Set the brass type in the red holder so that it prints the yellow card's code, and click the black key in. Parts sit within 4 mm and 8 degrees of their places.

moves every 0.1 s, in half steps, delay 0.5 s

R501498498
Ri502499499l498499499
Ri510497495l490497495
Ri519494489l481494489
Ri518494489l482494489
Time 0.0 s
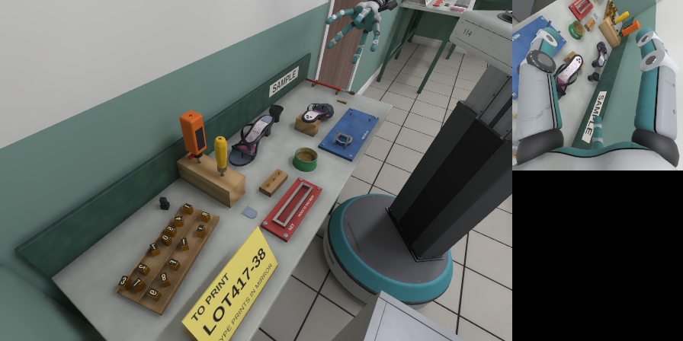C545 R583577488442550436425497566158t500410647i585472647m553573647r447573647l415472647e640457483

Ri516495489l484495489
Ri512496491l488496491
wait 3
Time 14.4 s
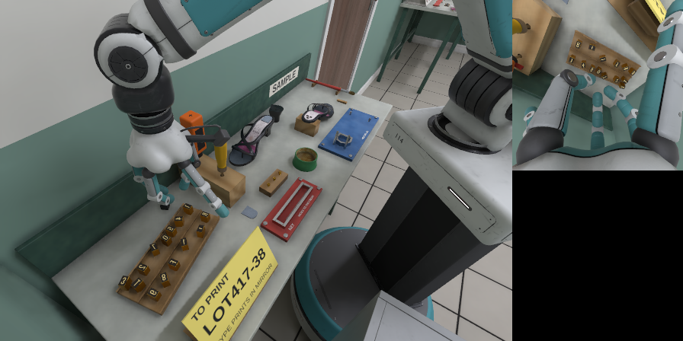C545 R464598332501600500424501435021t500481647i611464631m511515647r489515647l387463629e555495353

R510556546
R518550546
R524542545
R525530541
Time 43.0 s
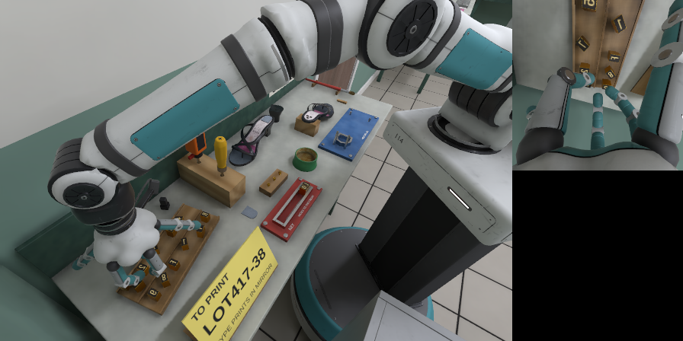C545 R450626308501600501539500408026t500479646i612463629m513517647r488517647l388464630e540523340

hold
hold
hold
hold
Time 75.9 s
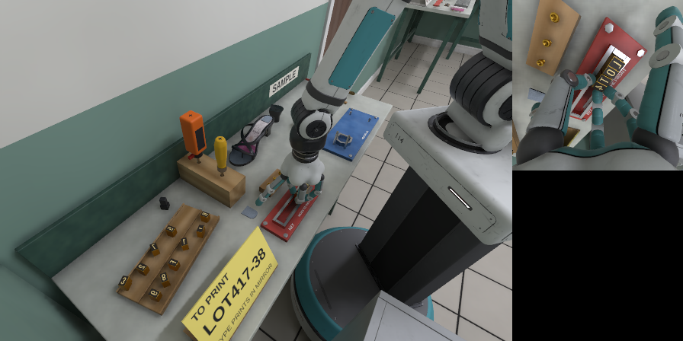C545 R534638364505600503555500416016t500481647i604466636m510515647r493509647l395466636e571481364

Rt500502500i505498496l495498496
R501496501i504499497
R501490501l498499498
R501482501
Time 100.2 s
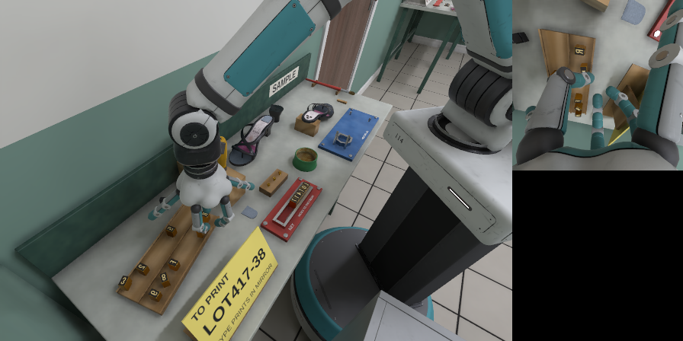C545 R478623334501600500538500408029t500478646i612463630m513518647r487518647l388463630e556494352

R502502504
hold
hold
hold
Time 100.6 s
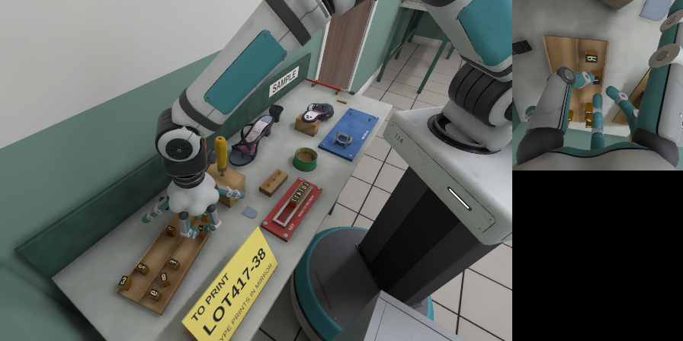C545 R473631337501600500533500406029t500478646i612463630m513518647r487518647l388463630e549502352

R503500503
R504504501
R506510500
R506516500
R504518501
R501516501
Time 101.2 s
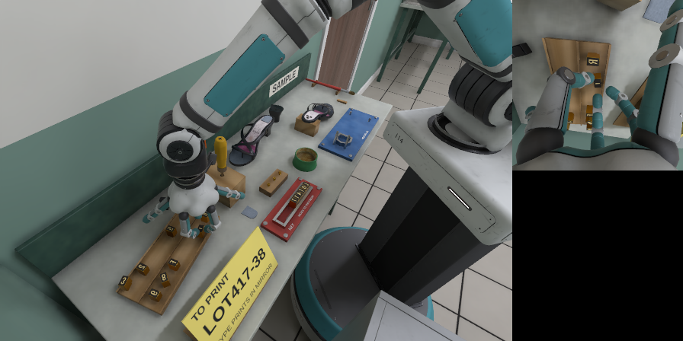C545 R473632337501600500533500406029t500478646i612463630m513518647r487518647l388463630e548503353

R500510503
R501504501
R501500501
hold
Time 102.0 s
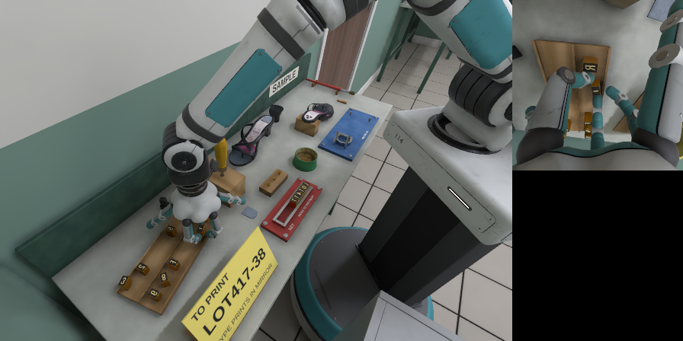C545 R473638337501600500533500406029t500478646i612463630m513518647r487518647l388463630e546505352

Rt500505500m496496499r504495499
Rt500501500m496496500r501499499
Rt500499500m497496500
Rm497496500
Rm497495500
Rm497495500
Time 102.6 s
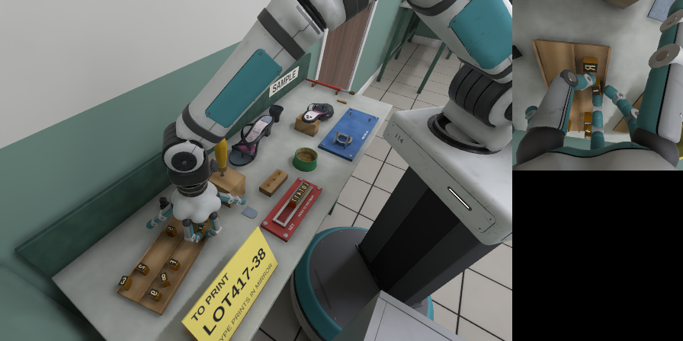C545 R473638337501600500533500406020t500482647i612463630m511515647r489515647l388463630e546505352

Rt500503498m499498498r501498499
Rt500504498i498501501l502501501
Rt500504498i497501503r502497499l503501502
R501494501l503501503
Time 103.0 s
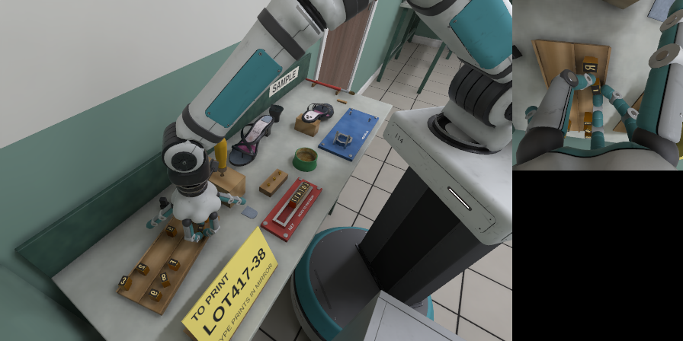C545 R473638337501600500533500406017t500481647i612463630m507510647r490515647l388463630e546505352

R501490501t500502499i499500501m499500500l504501503
R503474500499504501500t500502500m499499500l505501504
R504452498500508500500l503501503
R510438495500518500500l502501502
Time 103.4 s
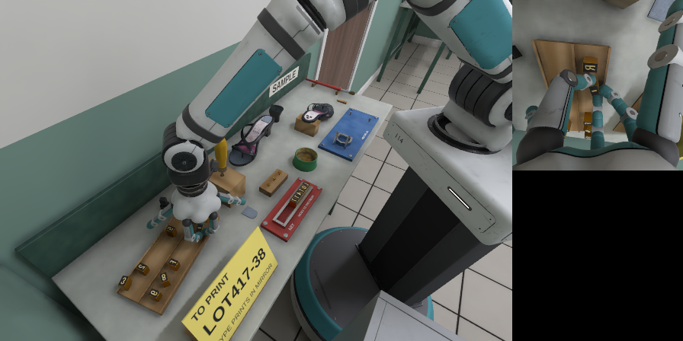C545 R473638337501600500533500406014t500482646i611464631m506508646r489514647l389464631e546505352

R516436491500532500500
R526448489500548500500l500500499
R536468489500562500500
R548486494500570500500l501500500
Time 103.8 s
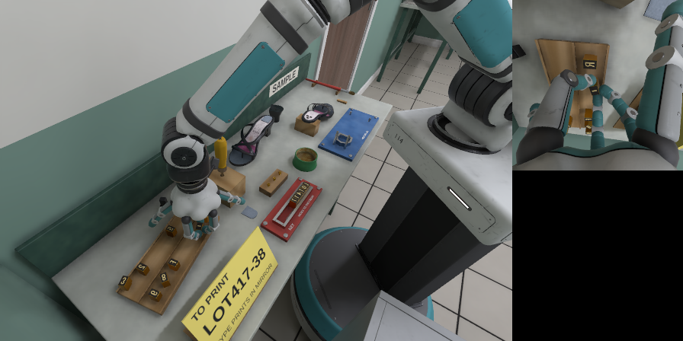C545 R473634337500600500531500405014t500482646i609465633m506508646r490514647l394465635e547504352

R555494504500572500500
R562496512500572500500
R566498519500574500500
R568498523499574499500
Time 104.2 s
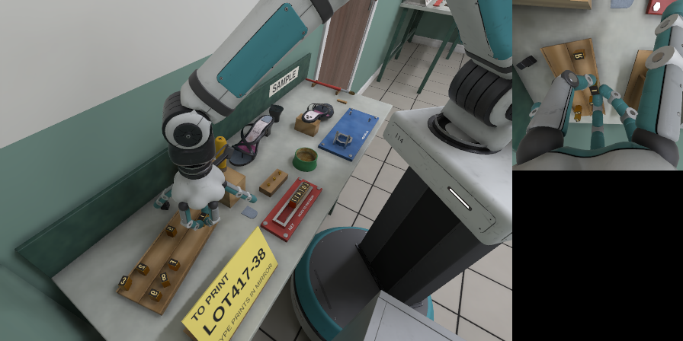C545 R478622335500600500502500400014t500482647i609465633m506508646r490514647l395466636e554496353

R568498526500574497500
R572498530501574499500
R576500535500574500500
R582510544500572500500
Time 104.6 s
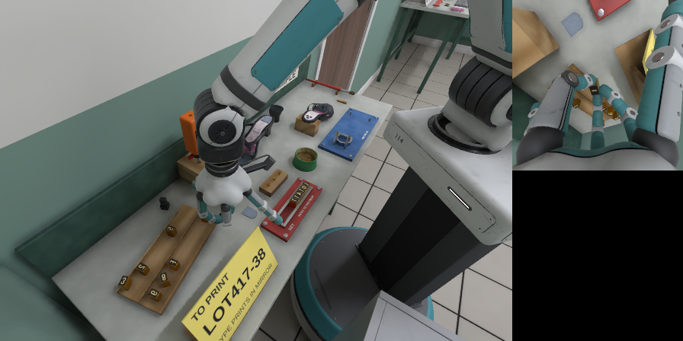C545 R490621335499600500448500414014t500482647i609465633m506508646r490514647l396466636e562489353

R585526552500570500500
R578540551500560500500
R563550543501548499500
R544542532501532499500
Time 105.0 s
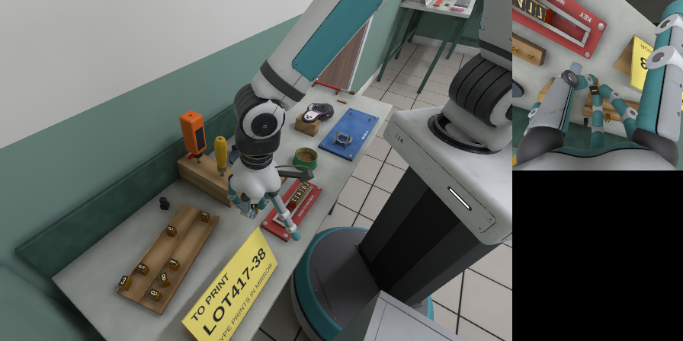C545 R506621341500600500410500456014t500482647i609465633m506508646r490514647l396466636e570482356

R524522519500516500500m498499499r502496498
R512508508500506500500
hold
R503500503
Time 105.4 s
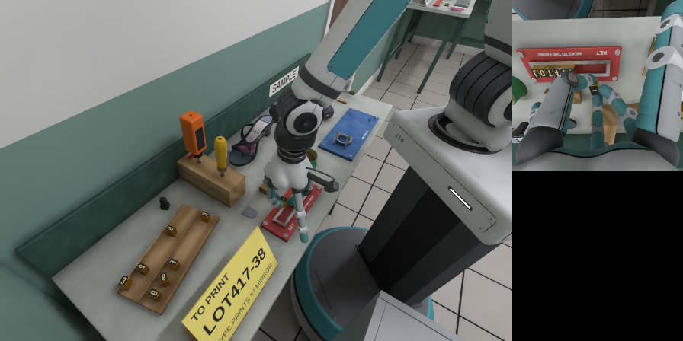C545 R523628352500600500400500505014t500482647i609465633m506508646r490514647l396466636e577478360

R503500503500500500500
hold
hold
R499496501
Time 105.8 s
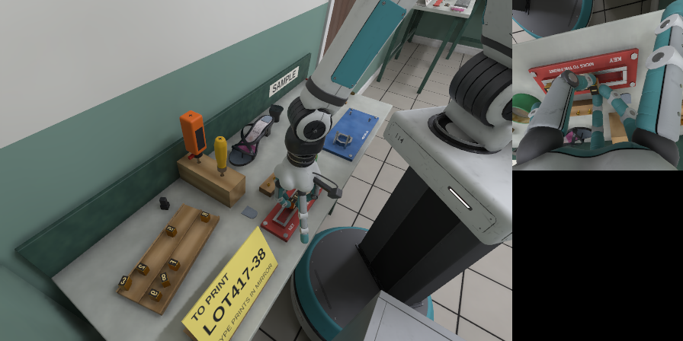C545 R528633355500600500401500517014t500482647i609465633m506508646r490514647l396466636e574480361

R499498501501502499500
hold
R500500503
R500502503
R501506501
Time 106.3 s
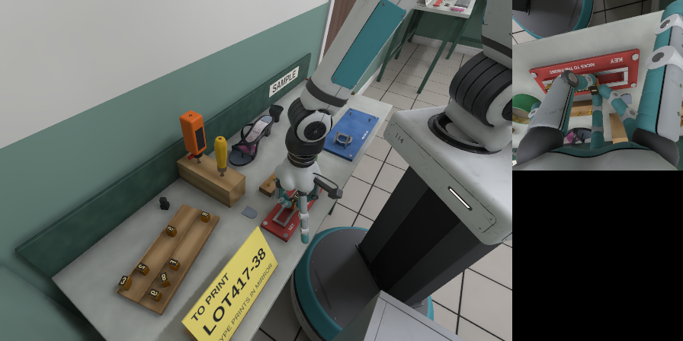C545 R528633355500600500401500517014t500482647i609465633m506508646r490514647l396466636e574480361

R501510501
R501512501
R501510501
R501508501
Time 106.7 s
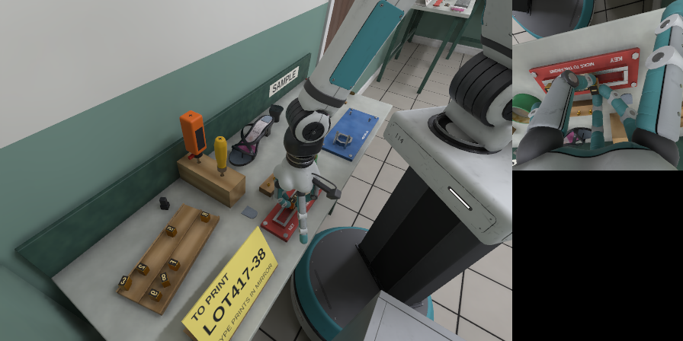C545 R528634355501600501402501517014t500482647i609465633m506508646r490514647l396466636e573480361

R503504503
R503502503
hold
hold
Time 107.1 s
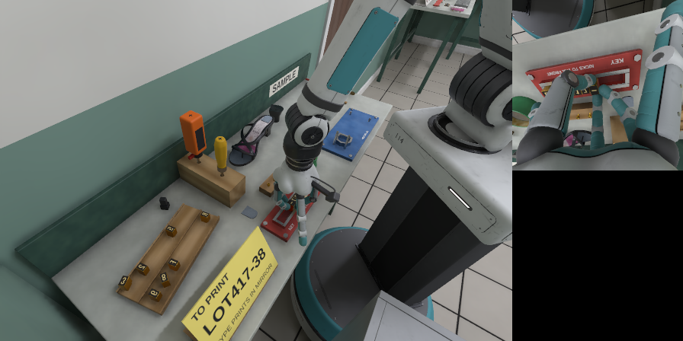C545 R528636355501600501402501517014t500482647i609465633m506508646r490514647l396466636e571481360

hold
Rt500501499m499500500r501498499
Rt500499500m500499500r500499500
Rm500501500r500501500
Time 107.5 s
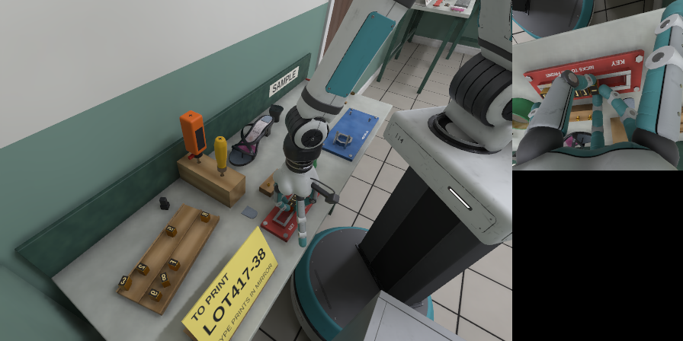C545 R528637355501600501402501517014t500482647i609465633m506508646r490514647l396466636e570482360

Rt500499500m501501500r499501500
Rt500499500m501502500
Rt500498500m501502500r499501500
Rt500495500m503505500r497504500l499500500
Rt500495500i502499498m506509501r497505500l496499497
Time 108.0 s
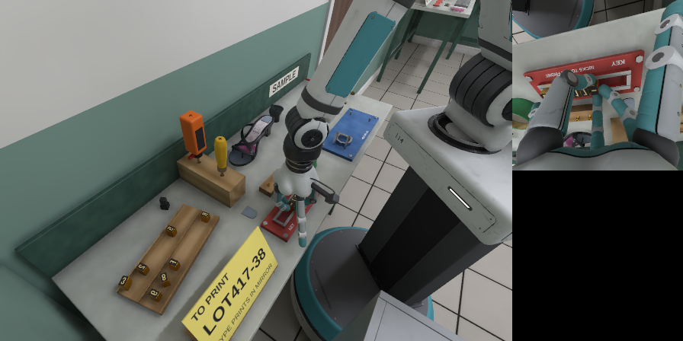C545 R528637355501600501402501517015t500481647i609465633m506508646r489515647l396466636e570482360

Rt500497500i503499497m506509501r498504500l494498495
Ri503499497m505506501r499501500l494498495
Ri504499496l495498496
Rt500501500
R500496503
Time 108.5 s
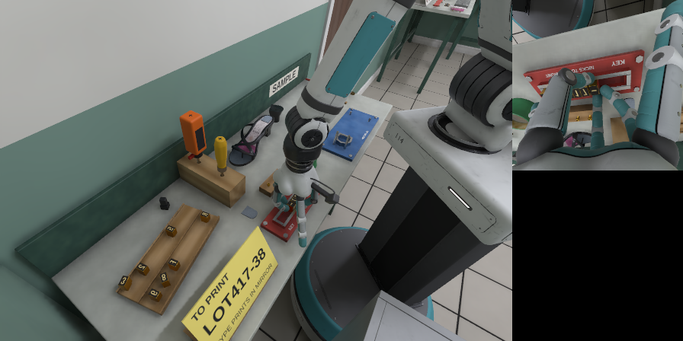C545 R528637355501600501402501517022t500478647i609465633m508511646r487517647l395466636e570482360

R501492501
R501478501
R497458500l500500499
R488438495
R477424487l499500499
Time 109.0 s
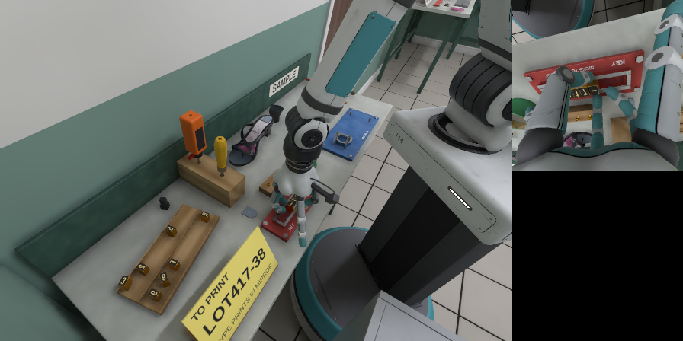C545 R528637355501600501402501517031t500476647i609464632m513518647r486519647l388463630e570482360

R458424478
R442434469
R430452461500494500500
R423474458500486500500
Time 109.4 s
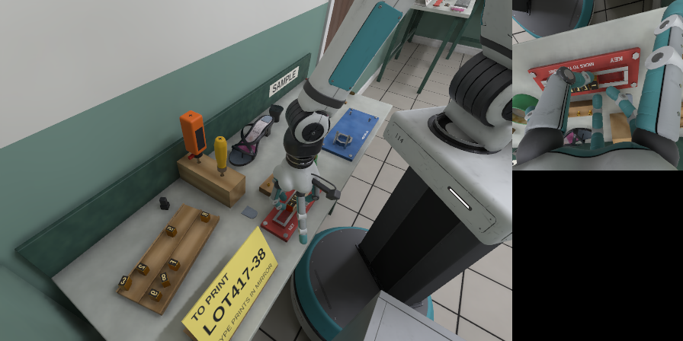C545 R528632355501600501402501517031t500477647i609464632m514519647r486519647l388463630e574480361

R420490458500474500500
R420498458500460500500
R421498456499448501500
R423498458499440501500
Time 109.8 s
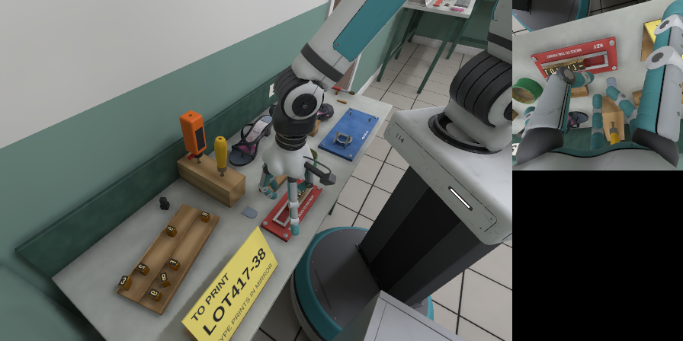C545 R519617350501600501402501517031t500477647i609464632m514519647r486519647l387463629e582476361

R423498458499436501500
R421500459500434503500
R420500458500434503500
R421498456500434503500
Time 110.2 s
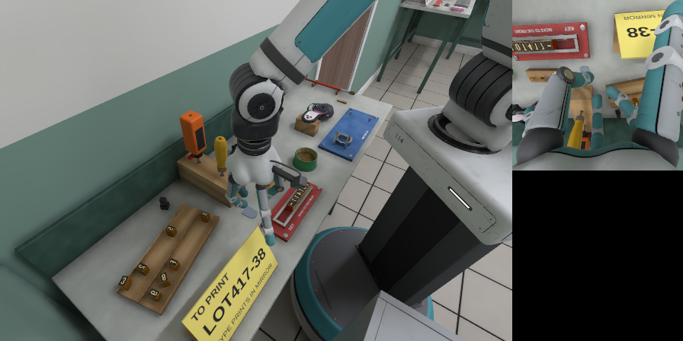C545 R501613340501600502400501497031t500477647i609464632m514519647r486519647l387463629e573481356

R423498458500434503500
R423500458499434501500
R420510458499434501500
R420526458500434503500
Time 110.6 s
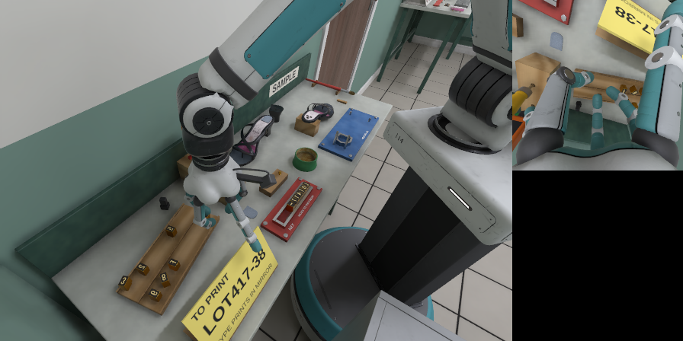C545 R483613330500600502413501451031t500477647i609464632m514519647r486519647l387463629e562489351

R426544460500436503500
R431558463500440503500
R439560469500448503500
R452554476500460503500
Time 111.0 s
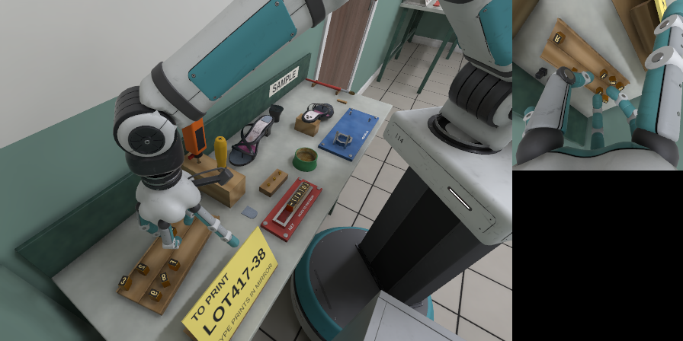C545 R465614320498600502449501414031t500477647i609464632m514519647r486519647l387463629e551501346

R469538483500474503500
R485518492500486503500
R496504499
R499498501499498501500
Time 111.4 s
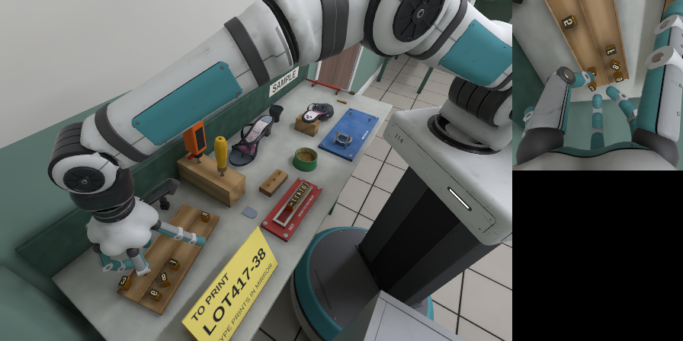C545 R448623311497600501495501400031t500477647i609464632m514519647r486519647l387463629e539523340

hold
hold
hold
R503498503
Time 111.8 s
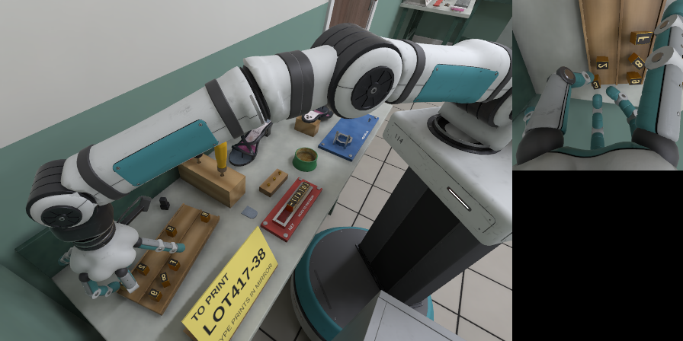C545 R440632306496600501518502402031t500477647i609464632m514519647r486519647l387463629e535540338

Rt500501500m499499500r501499500
R501498501500498500500i503499498
R501498501500496500500
R503500500500492500500i503499497
R503502500500486500500
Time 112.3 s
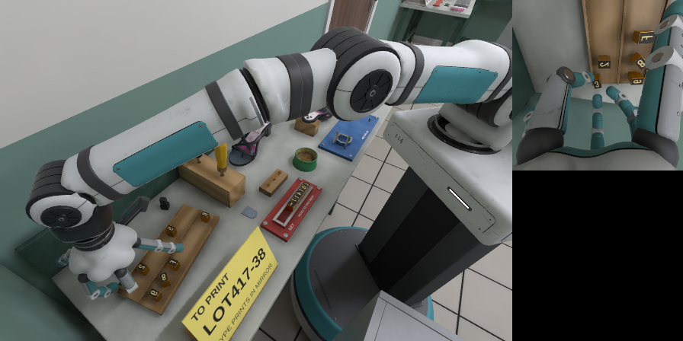C545 R439632306496600501519501402031t500477647i609464632m514519647r486519647l387463629e535541338

R503508500500488500500
R501514501500494500500
R501516501500496500500
R503516503
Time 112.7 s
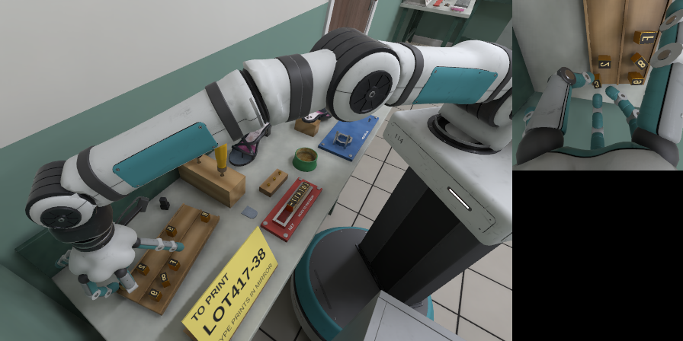C545 R439632306496600501521501402028t500478647i611464631m513518647r487518647l387463629e535541338

R503512503
hold
R500500503
hold
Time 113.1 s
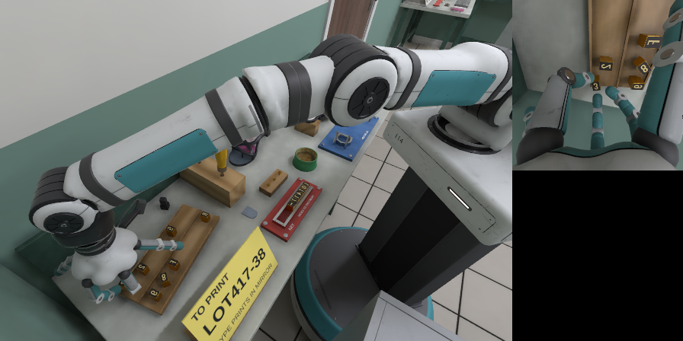C545 R439635306496600501528502404028t500478647i613463629m513518647r487518647l387463629e534543338

hold
hold
hold
hold
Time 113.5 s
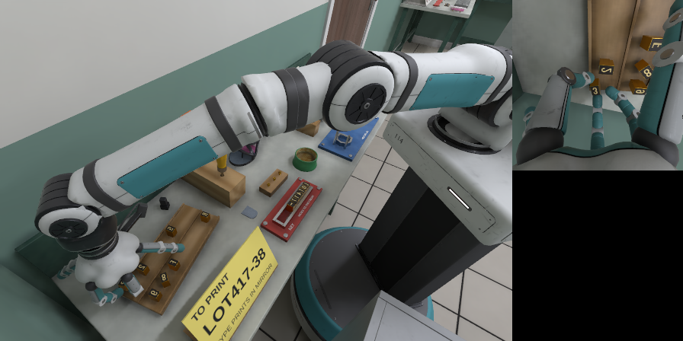C545 R439638306496600501529502404028t500478647i613463629m513518647r487518647l387463629e534545338

R503496503
R504496504
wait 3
Rt500504500m498497500r503497500
Rt500506500m497495500r504495500
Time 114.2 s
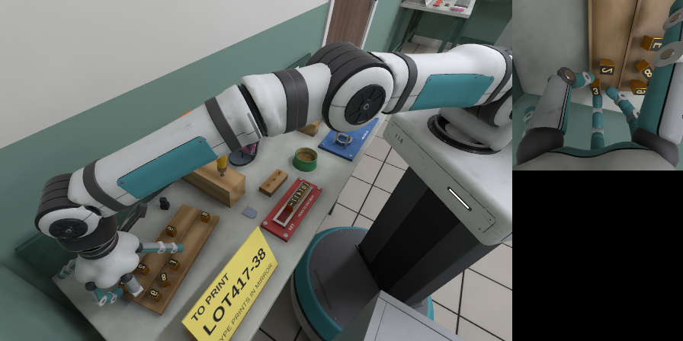C545 R439638306496600501529502404028t500478647i613463629m513518647r487518647l387463629e534545338

Rt500506500m497495500
Rt500506499m496495499r504495499
Rt500501499m496495499r501499499
Rm496495500
Rm497496500
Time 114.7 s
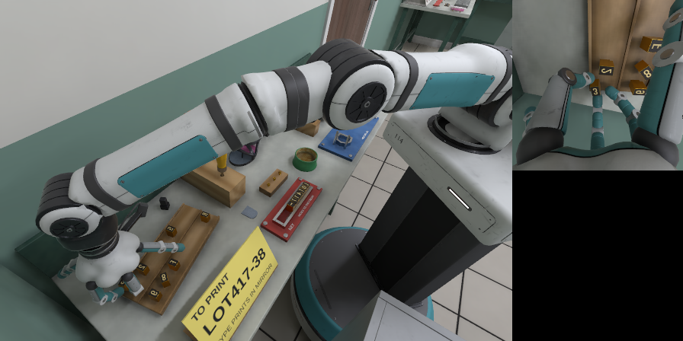C545 R439638306496600501528502404025t500480647i613463629m512516647r488517647l387463629e534544338

Rm497496500
Rt500504498i498501501m499499498r502497498l502501502
Ri496501504l504502504
R501496501i495502505l506502505
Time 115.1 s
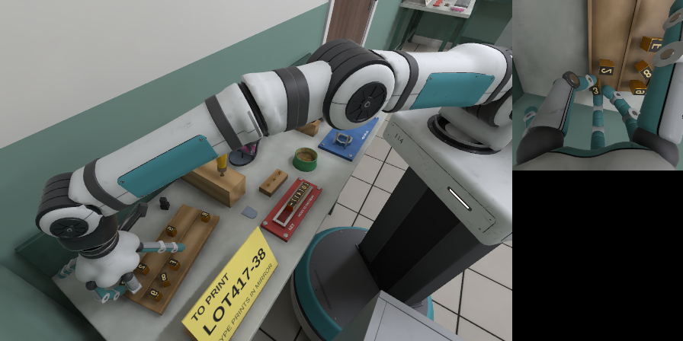C545 R439638306496600501528502404016t500483647i613463629m508511647r490515648l387463629e534544338

R501494501t500503499r502497499
R503488503i498501502l504501503
R503478503l503501502
R504466504500502500500
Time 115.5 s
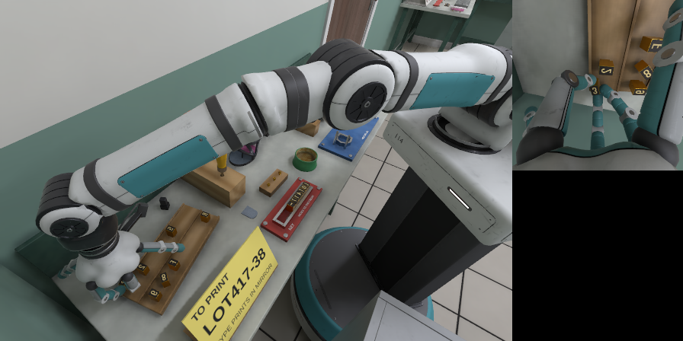C545 R439638306496600501529502404015t500483647i611464630m506509647r490515647l388464630e534544338

R510452507500506500500
R518438510500510500500
R528430517500518500500
R541428523500526500500
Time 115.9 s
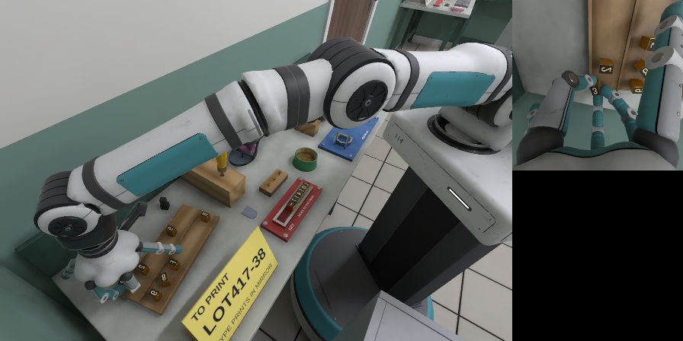C545 R439636306496600501529502404015t500483647i608465634m507509646r490515647l394465634e534544338

R554428530500534500500
R563438535500542500500
R570450539501546499500
R574464540501548499500
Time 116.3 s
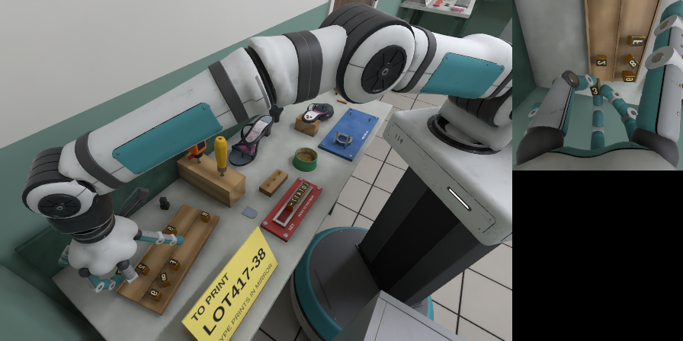C545 R442625307496600501522502403015t500483647i608465634m507509646r490515647l396466636e536534338

R576478541500550500500
R576488544499552499500
R575494543500550497500
R575498543501550499500
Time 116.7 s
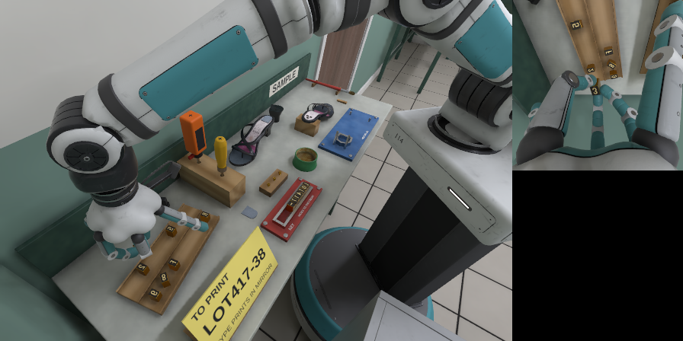C545 R454611314496600502494502400015t500483647i608465634m507509646r490515647l396466636e545512342

R575498543501550499500
R576498541500550500500
R576502541500550500500
R576508541499550499500m499500501r502496498
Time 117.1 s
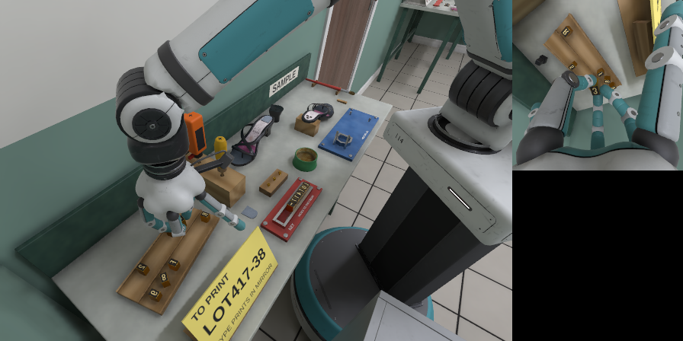C545 R471607323497600503456501410015t500483647i608465634m507509646r490515647l396466636e556495347

R575520543500552497500
R575534543501552499500
R576546541500550500500
R576556541500548500500
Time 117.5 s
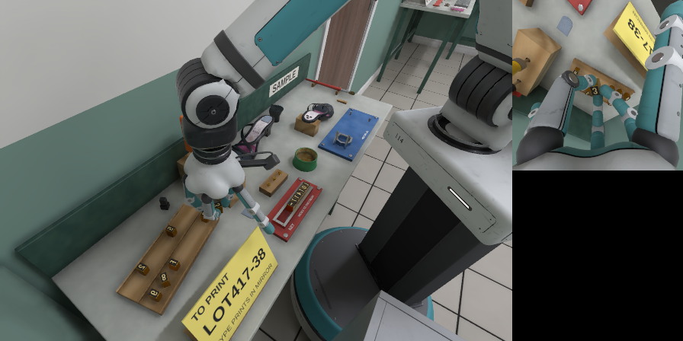C545 R488607331498600504425501434015t500483647i608465634m507509646r490515647l396466636e567486352

R573562541500548500500
R566560537500544500500
R557554532500538500500
R547542526501530499500
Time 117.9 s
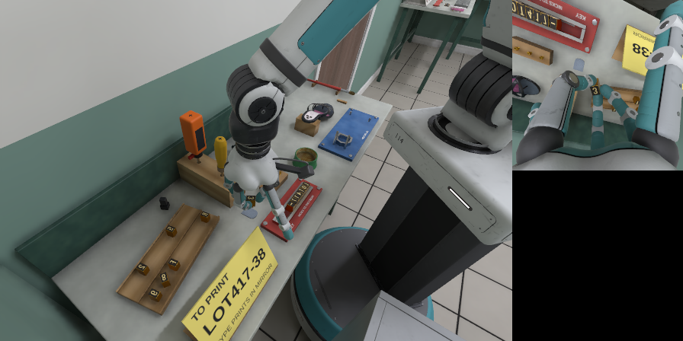C545 R504614340500600504405502468015t500483647i608465634m507509647r490515647l396466636e574480355

R534528519500522500500
R522516512500514500500
R512506508m499499499r503496498
R504500504
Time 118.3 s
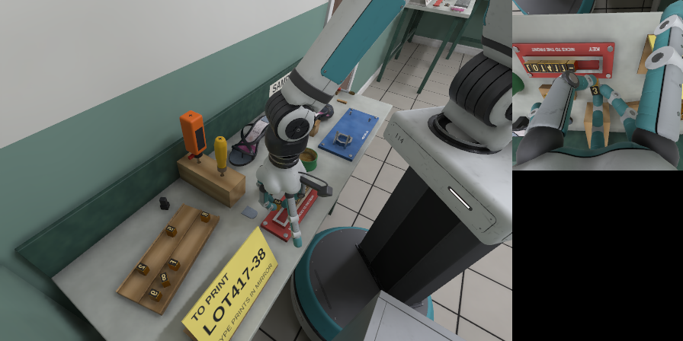C545 R520627349502600504400502503015t500483647i608465634m507509647r490515647l396466636e575480358

R501498501500500500500
hold
R501498501
hold
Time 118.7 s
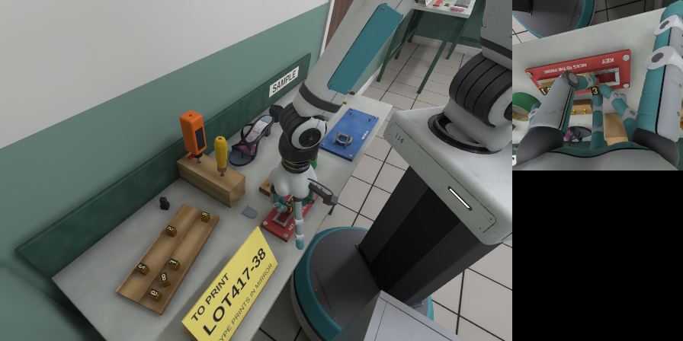C545 R526633352503600504402502518015t500483647i608465634m507509647r490515647l396466636e572481358

hold
R502498504500502500500
hold
R502500504
R500502503
R500504503
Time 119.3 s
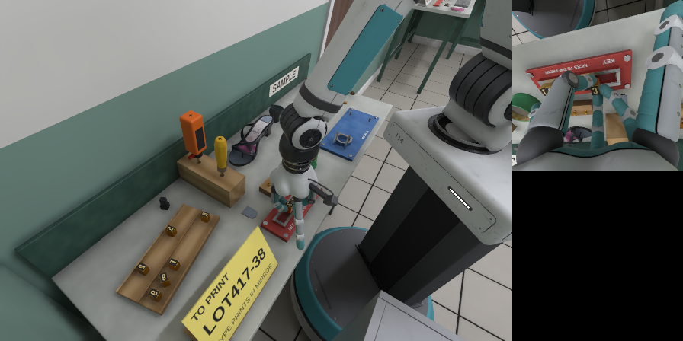C545 R526633352503600504402502518014t500483647i608465634m507509647r490515647l396466636e572481358

R500506503499502501500
R501510501
R503512503500500500500
R503510503
